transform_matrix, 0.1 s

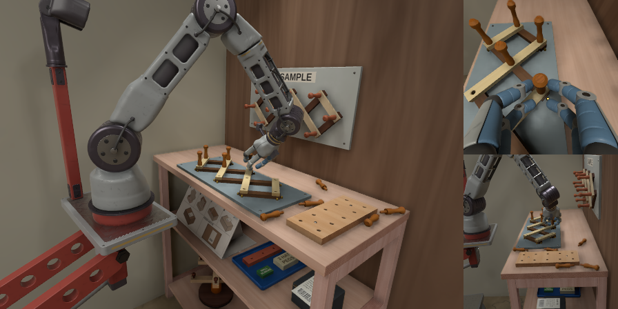R 766 -83 63, 10 66 -75, 99 -15 -1, 21, tips 19 -18 146, 18 18 147, -18 17 146, -18 -17 146. Base. Camera 18 -700 371, 69 67 -28, 70 -71 2
matrix: 0.119 0.988 0.095 0.766 0.736 -0.152 0.659 -0.083 0.666 -0.009 -0.746 0.063; gripper: 0.021; thumb: 0.019 -0.018 0.146; index: 0.018 0.018 0.147; middle: -0.018 0.017 0.146; ring: -0.018 -0.017 0.146
base: 0.000 0.000 0.000

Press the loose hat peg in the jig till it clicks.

matrix: 0.119 0.988 0.095 0.766 0.736 -0.153 0.659 -0.084 0.666 -0.009 -0.746 0.063; index: 0.018 0.019 0.147; middle: -0.018 0.018 0.146; ring: -0.018 -0.018 0.146
